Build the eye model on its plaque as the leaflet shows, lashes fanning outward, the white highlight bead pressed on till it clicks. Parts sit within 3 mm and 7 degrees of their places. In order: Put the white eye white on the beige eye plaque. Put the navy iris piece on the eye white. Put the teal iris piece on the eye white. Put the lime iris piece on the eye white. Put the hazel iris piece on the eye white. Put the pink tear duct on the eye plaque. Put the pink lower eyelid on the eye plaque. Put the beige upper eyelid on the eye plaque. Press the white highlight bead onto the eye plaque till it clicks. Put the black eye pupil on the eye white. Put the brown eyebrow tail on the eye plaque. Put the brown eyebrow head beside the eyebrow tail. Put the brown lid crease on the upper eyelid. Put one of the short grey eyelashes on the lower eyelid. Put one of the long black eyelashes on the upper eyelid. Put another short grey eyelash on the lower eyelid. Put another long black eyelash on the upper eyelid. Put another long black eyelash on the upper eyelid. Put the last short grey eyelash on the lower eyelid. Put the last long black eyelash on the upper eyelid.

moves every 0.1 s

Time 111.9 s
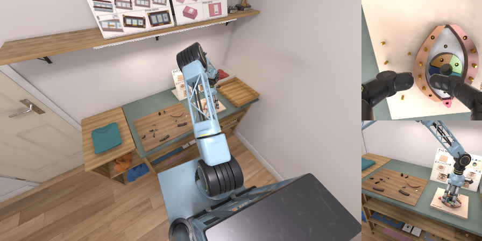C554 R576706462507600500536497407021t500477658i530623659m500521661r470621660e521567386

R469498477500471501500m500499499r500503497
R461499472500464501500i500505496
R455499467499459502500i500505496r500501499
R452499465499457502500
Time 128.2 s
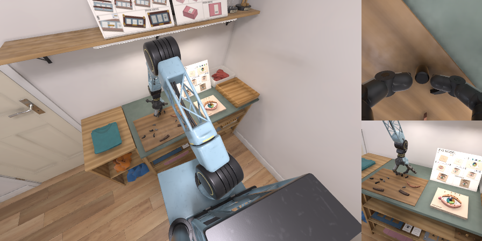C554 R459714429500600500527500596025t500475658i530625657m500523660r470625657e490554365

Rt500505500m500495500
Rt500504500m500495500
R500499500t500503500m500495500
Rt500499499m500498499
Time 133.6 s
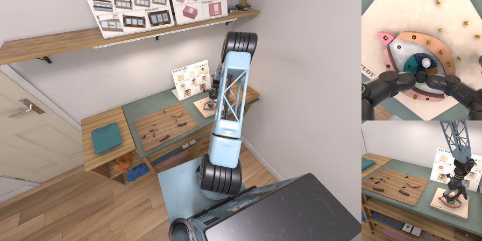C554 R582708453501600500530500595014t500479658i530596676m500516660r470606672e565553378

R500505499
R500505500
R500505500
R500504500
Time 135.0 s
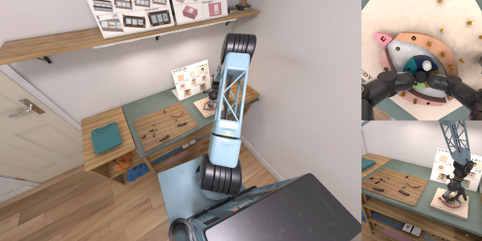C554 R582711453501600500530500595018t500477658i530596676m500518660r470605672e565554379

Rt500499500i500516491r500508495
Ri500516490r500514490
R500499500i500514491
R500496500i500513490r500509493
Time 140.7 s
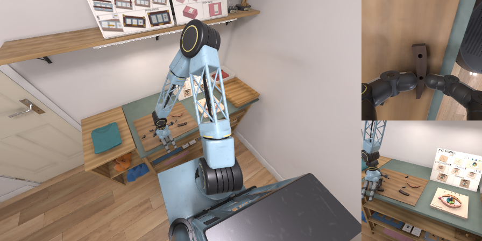C554 R474717363500600500559500419009t500481658i530624657m500514661r470625657e526545372

R500498500t500504499m500494499
R500498500t500500499m500498499
R500496500t500502497i500498502m500495496r500497502
R500493500t500503498i500495504m500494496r500493506
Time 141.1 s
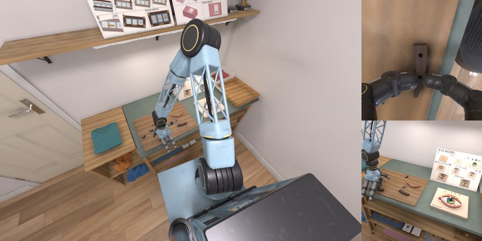C554 R474716363500600500559500419006t500482658i530624657m500511661r470624657e526544372

R501484501t500505497i500494505m500493496r500493506
R502475502500502500500i500494505m500492496r500493505
R507471507500506500500t500506497i500492506r500492506
R514474515500512500500t500507497i500492506m500491495r500492505
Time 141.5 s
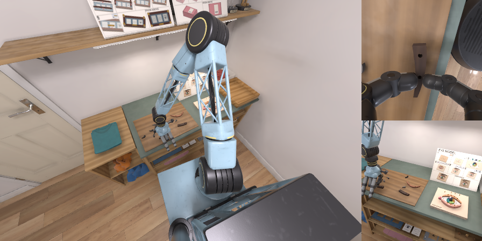C554 R475708365500600500556500417006t500482658i530617664m500511660r470615665e532538367

R523484526500521500500i500493505m500490495r500492505
R532492536500529500500t500507496i500493504m500489494r500492505
R539498543499536500500
R544500548500539500500t500508496i500494504m500487493r500493504
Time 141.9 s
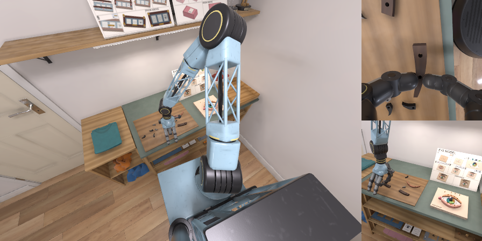C554 R487703377500600500522500403006t500482658i530607670m500511661r470605671e544534364

R545500550500540500500t500509495i500492505m500486492r500492504
R545500550500541500500i500492504r500492504e529503501
R546500550500541500500i500496502e528505502
R546500550500541499500i500497501r500496502e524506503
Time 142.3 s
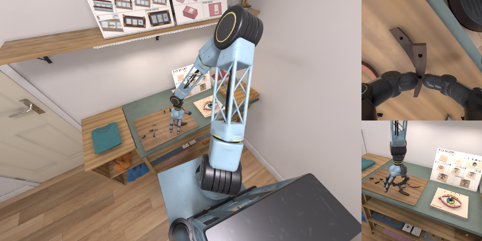C554 R505703397499600499466499406006t500482658i530599674m500511661r470597675e556535365

R545500550501541499500i500496502
R545500549501541499500
R545500549501541500500
R545500550500541500500
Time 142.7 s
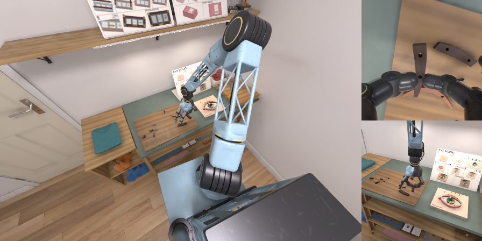C554 R523703417500600500420500440006t500482658i530596676m500511661r470595676e564538367

R545500550500541500500
R546501550500541499500
R545500549501541499500
R544500549501540499500
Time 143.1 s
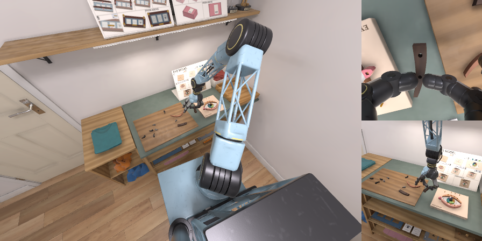C554 R542703438500600499400500494006t500482658i530595676m500511661r470595676e569544371

R545500549500540499500
R545500550500541500500
R545500550501541500500
R545500549501541499500
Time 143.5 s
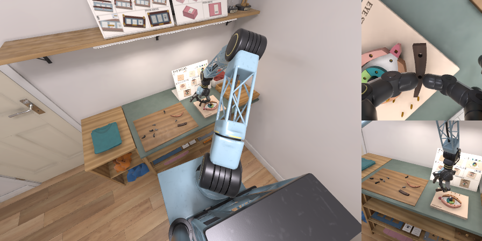C554 R557703455499600499410500544006t500482658i530595676m500511661r470595676e571553376

R544500549501540499500
R543501548500538499500e505533518
R538501541501533500500
R531503532501527500500
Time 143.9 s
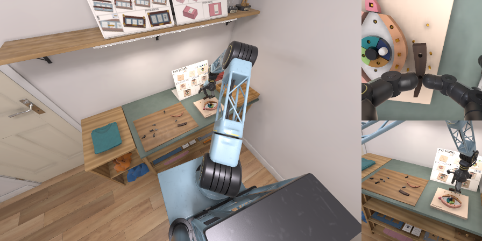C554 R577703476500600499451501587006t500482658i530595676m500511661r470595676e573566384

R519508521501518499500
R511514512500510499500
R504515505501504499500
R502510502501501500500
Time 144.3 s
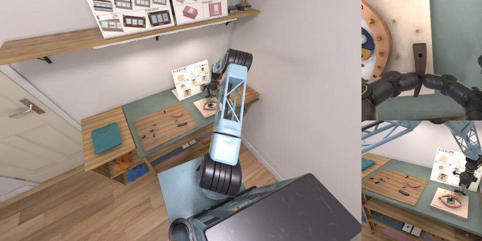C554 R583708482500600499468501595006t500482658i530595676m500511661r470595676e573574388

R499505500
hold
hold
hold
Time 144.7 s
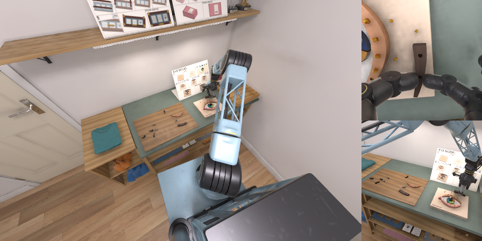C554 R582709483500600500467500595006t500482658i530595676m500511661r470595676e573575388

hold
R500500500500499499500
R500500501499497498500
R499501501498496498500
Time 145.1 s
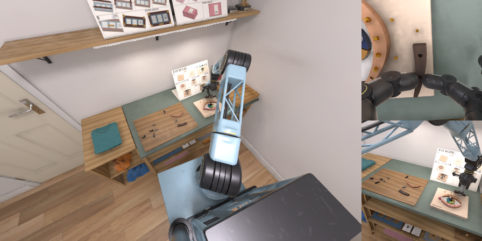C554 R582709483501600499465501594006t500482658i530595676m500511661r470595676e572575388

R500503502498496498500
R500504501
R500505500500499499500
R500506500
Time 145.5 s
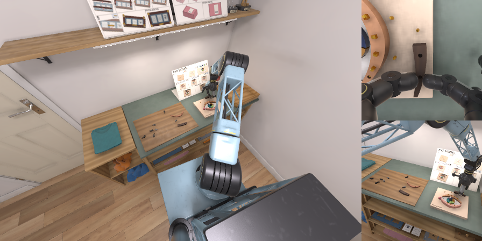C554 R583711483503600498462503593006t500482658i530595676m500511661r470595676e571577389

R500506500
R500506500
R500505500
R500504500
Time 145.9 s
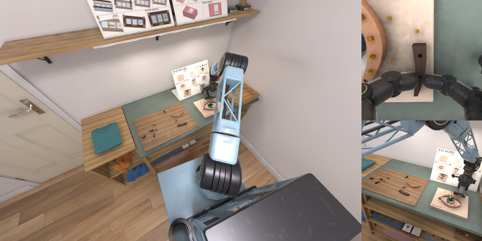C554 R582713483503600498462503593006t500482658i530595676m500511661r470595676e571578390

R500502500
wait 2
Rt500505498m500493497
Rt500500501m500499500
Rt500499500m500501500
hold
Rt500498500m500502500
Rt500498500i500504498m500503500r500504498
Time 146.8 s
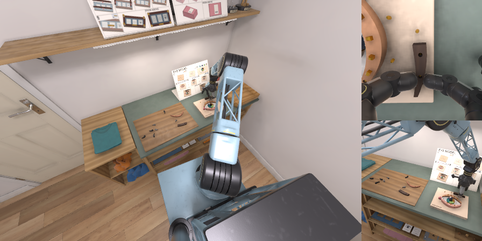C554 R582714483503600498462503593008t500481659i530595676m500512661r470595676e571579390

Rt500495499i500516491m500507499r500515492
Rt500493499i500520488m500509499r500520489
Rt500495499i500519487r500519488
Rt500498500i500514489r500515489
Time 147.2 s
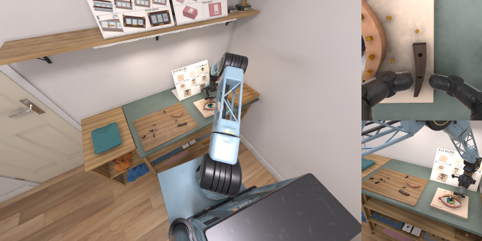C554 R582714483503600498462503593022t500475658i530616664m500521660r470616664e571579390

Ri500510492r500510492
hold
R500498500r500503497
R500495500i500501499
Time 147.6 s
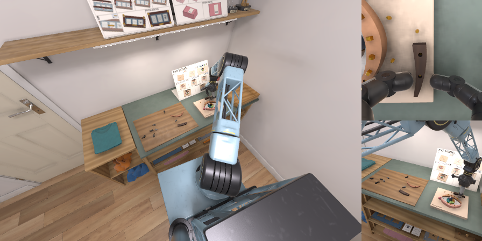C554 R582713483503600498462503593023t500475658i530624658m500522660r470624658e571579390

R500490499i500501499
R499483498
R496482495
R490486489
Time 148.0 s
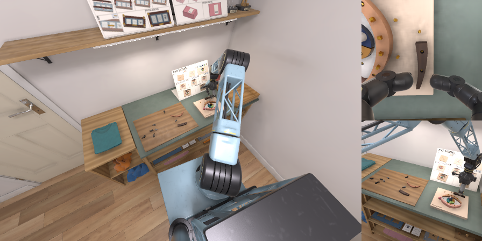C554 R582707482503600498462503593023t500475658i530624657m500522660r470624657e571574388

R482493479
R473497468500501500500
R466498459
R461499454500501501500
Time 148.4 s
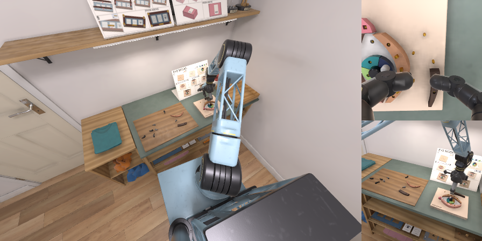C554 R570706469503600499463502593023t500476658i530624657m500522660r470624657e566562384

R460499451500502501500
R459500450500502501500
R459499450
R459500450500501501500
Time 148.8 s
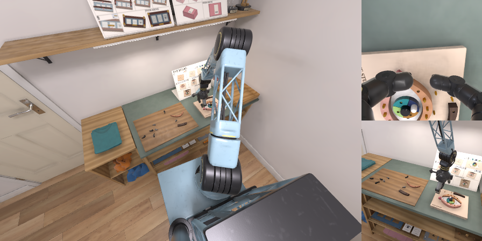C554 R554706449502600500465501594023t500476658i530624657m500522660r470624657e557549376

R459499450
R459500450500502501500
R458499451
R459500451499502501500
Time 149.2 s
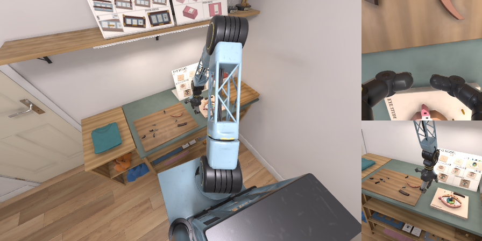C554 R540706431501600501467499595023t500476658i530624657m500522660r470624657e547539369

R459500450
R459500450500501501500
R461499452500501501500
R463499455500501501500
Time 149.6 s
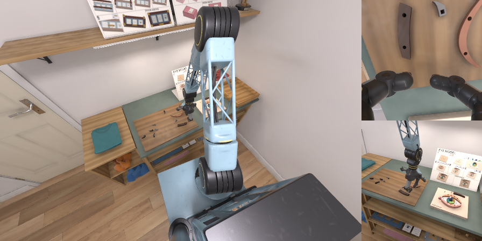C554 R522706409500600502469498595023t500476658i530624657m500522660r470624657e535532362

R469502463
R477506471500501500500
R486509482
R493509491
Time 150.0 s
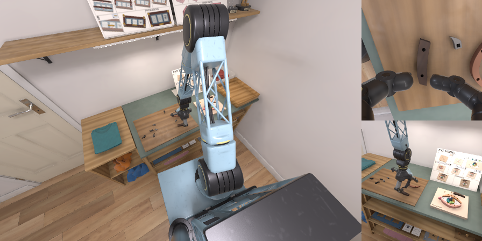C554 R513708399500600502470498595023t500476658i530624657m500522660r470624657e526530359

R497507497
hold
hold
hold
R500502501
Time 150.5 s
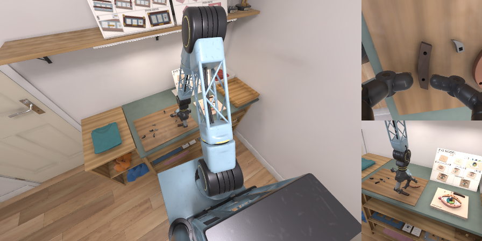C554 R513710398500600502470498595023t500476658i530624657m500522660r470624657e525532360

R499504501
R498508501
R498512501500499500500
R499514501
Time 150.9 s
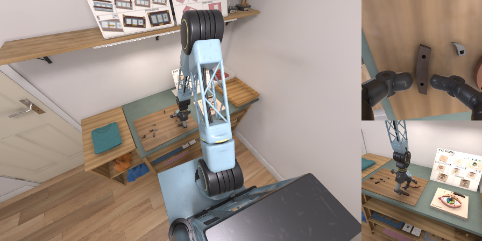C554 R512713399500600502469498595023t500476658i530624657m500522660r470624657e524534362

R500514500
R500510499
R500506500
hold
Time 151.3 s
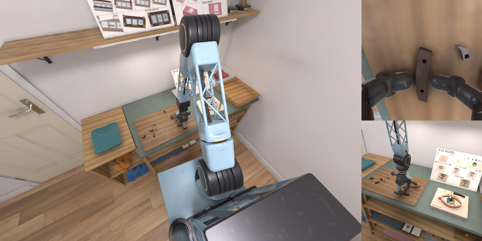C554 R512717399500600502469498595023t500476658i530624657m500522660r470624657e523537365

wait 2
Rt500502500m500498500
Rt500505500m500495500
R500500501t500505500
Rt500504500m500495500
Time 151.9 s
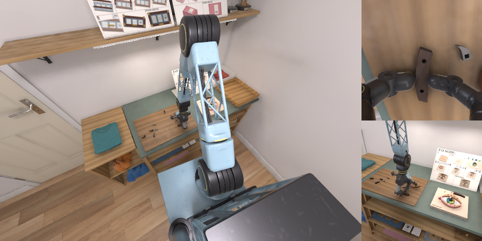C554 R512717399500600502469498595016t500479658i530624657m500518660r470624657e523538365

R500499500t500504500m500495500
Rt500499499m500498499
R500499500t500501498i500496503m500496497r500497503
R500499500i500495504r500495504
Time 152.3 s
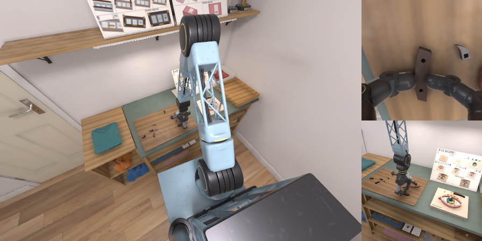C554 R512717399500600502469498595012t500480658i530624658m500516659r470624657e523537365

R500497500t500503499i500495504m500495498r500494505
R500493500t500504499i500496504r500493506
R500485500t500504498i500495504m500494498r500494505
R501476501500501501500t500505498i500493505m500493497r500492506
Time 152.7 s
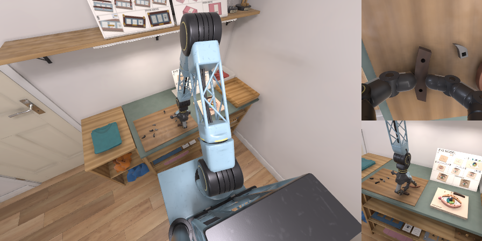C554 R512714399500600502469498595012t500480658i530618663m500515660r470616664e524535363

R504472505500506501500i500492506m500492496r500493505
R508474510499512500500t500506497i500492505m500491496r500494504
R514482519499521500500t500507497i500492505m500490496r500494504
R519490528499529500500t500507496i500492505m500489495r500495503
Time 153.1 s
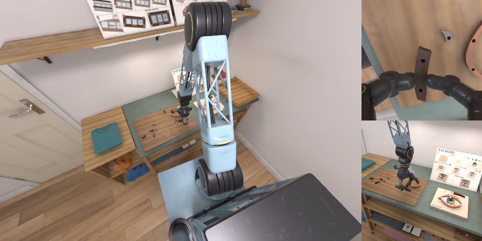C554 R515704403499600502485498599012t500480658i530608669m500515660r470609669e527529357

R526497535500537500500t500508496i500493504m500488494r500495503
R528500539500542500500i500493504m500487493r500495503
R529500541500545500500t500509496i500494503r500495503
R530500542500545500500i500495503r500495502e497516515
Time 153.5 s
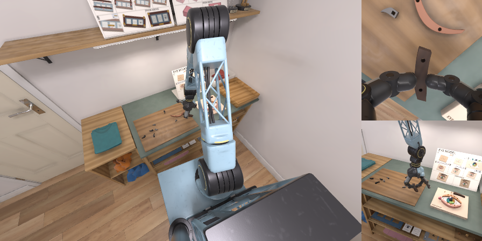C554 R526703418500600501540499592012t500480658i530600674m500515660r470603673e527533362

R530501542500545499500e496517516
R530500541500545499500t500509495i500497501r500496502e494519517
R530500542500545500500r500496502e492520517
R531500542500545500500
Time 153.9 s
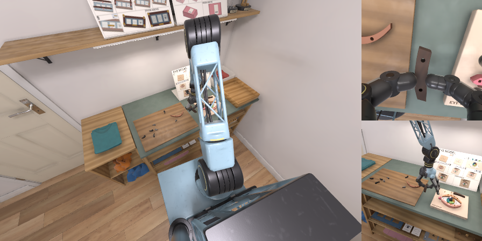C554 R538703435501600500587500550011t500481659i530595676m500515660r470597675e525540368

R531500542500545500500
R530500542501545500500
R530500541501545500500
R530500541501544499500
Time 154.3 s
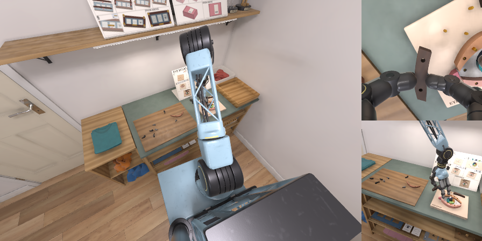C554 R550703452500600499599500488011t500481659i530595676m500515660r470596676e523551376

R529500540500543499500
R526501537501540500500
R522501529501532500500
R517501521501524500500
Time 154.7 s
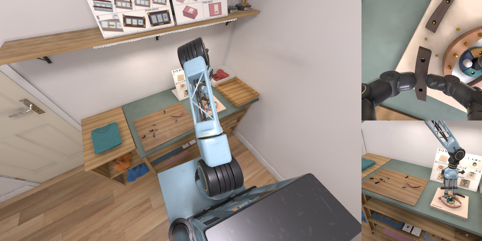C554 R560703466500600499578500438011t500481659i530595676m500515660r470596676e522563384

R510503513501515500500
R505506507501507500500
hold
R500502500
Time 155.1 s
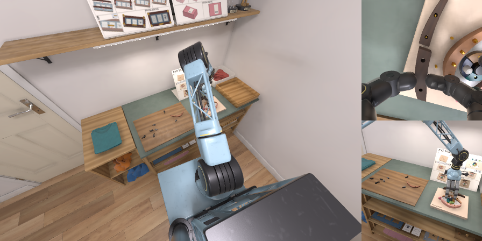C554 R563705470500600500569500428011t500481659i530595676m500515660r470596676e522568386

hold
hold
hold
Ri500508496r500508496
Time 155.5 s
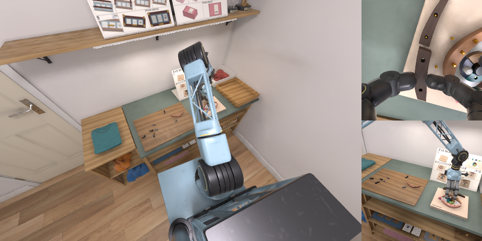C554 R563705470500600500569500428011t500481659i530595676m500515660r470596676e523568386

hold
Ri500508496r500508496
R500499500i500508495r500508495
Ri500508495r500508495
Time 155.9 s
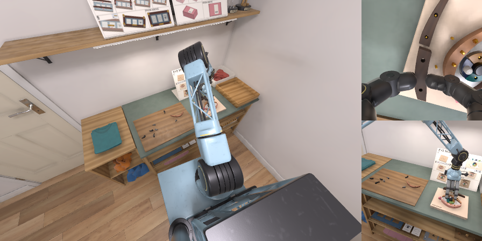C554 R563705470500600500569500428011t500481659i530605671m500515660r470605671e523567386

Ri500508495r500508495
Ri500508495r500508495
Ri500508495r500507495
hold
